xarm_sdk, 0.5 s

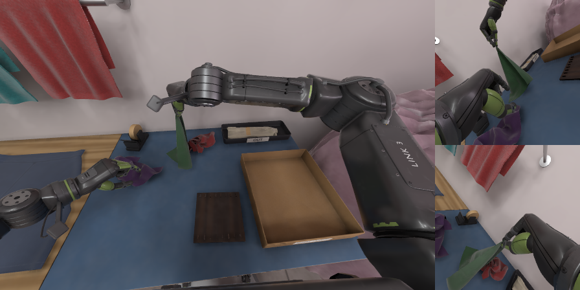R 523 110 1072, 31 22 -93, 79 49 38, 0, tips 15 40 125, 17 50 125, 6 45 63, -10 43 56, -22 42 51. L 378 268 917, 41 -40 -82, -60 56 -58, 20, tips 15 -23 124, 15 -71 126, 6 -44 74, -10 -40 66, -22 -39 60. Base. Head -3 46. Camera 102 -1 1344, 69 -4 -72, -5 -100 0
right.set_servo_cartesian([523.3, 110.2, 1072.3, 157.7, -0.9, 122.3])
right.set_gripper_position(0)
right.move_thumb(15.1, 39.6, 125.3)
right.move_index(16.7, 50.5, 125.3)
right.move_middle(6.3, 44.8, 62.7)
right.move_ring(-10.0, 43.2, 55.7)
right.move_little(-21.8, 41.8, 50.7)
left.set_servo_cartesian([378.1, 268.4, 917.4, -144.7, -0.5, -133.4])
left.set_gripper_position(175)
left.move_thumb(15.2, -22.5, 124.1)
left.move_index(15.2, -71.1, 125.7)
left.move_middle(6.3, -43.6, 74.5)
left.move_ring(-9.8, -40.1, 66.0)
left.move_little(-21.6, -39.1, 59.7)
base.move(0.0, 0.0, 0.0)
head.move(-2.9, 46.1)

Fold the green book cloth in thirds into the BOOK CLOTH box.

right.set_servo_cartesian([487.4, 87.9, 1098.0, 155.5, -1.0, 115.8])
right.move_thumb(17.4, 63.0, 116.1)
right.move_index(20.7, 29.2, 116.0)
right.move_middle(6.3, 44.6, 62.8)
right.move_ring(-10.1, 43.4, 55.6)
right.move_little(-21.4, 41.8, 50.7)
left.set_servo_cartesian([363.7, 262.3, 918.9, -140.9, -0.3, -135.0])
left.set_gripper_position(176)
left.move_thumb(15.3, -22.4, 124.1)
left.move_index(14.7, -71.0, 125.8)
left.move_middle(6.3, -43.6, 74.6)
left.move_ring(-9.9, -39.6, 66.1)
left.move_little(-21.4, -39.1, 59.7)
base.move(0.0, 0.1, 0.0)
